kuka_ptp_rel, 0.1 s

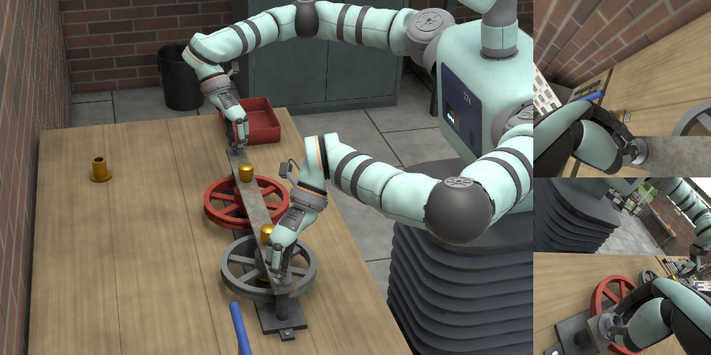R joints 78 63 -65 79 156 -100 -54, 516 -223 118, 0 1 -100, -40 91 1, 11, tips 11 29 103, 17 54 105, 4 51 103. L joints 90 65 -80 117 97 -116 155, 514 222 122, 0 -2 -100, -74 -68 1, 8, tips 15 -30 102, 18 -50 104, 3 -51 105. Torso joints 216. Base. Camera 760 1247 970, -18 -83 -53, -98 21 0

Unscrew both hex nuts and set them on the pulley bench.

R: PTP_REL {A1 0.32, A2 -0.39, A3 -0.05, A4 -0.43, A5 0.78, A6 -1.85, A7 -0.78}
R: GRIP(0.0)
R: SET_thumb({thumb_x 1.0, thumb_y 4.8, thumb_z -4.0})
R: SET_index({index_x 0.3, index_y -3.0, index_z -1.7})
R: SET_middle({middle_x -0.2, middle_y -1.9, middle_z -0.3})
L: PTP_REL {A1 1.10, A2 -0.67, A3 -1.01, A4 -0.73, A5 2.02, A6 -1.22, A7 2.75}
L: GRIP(3.4)
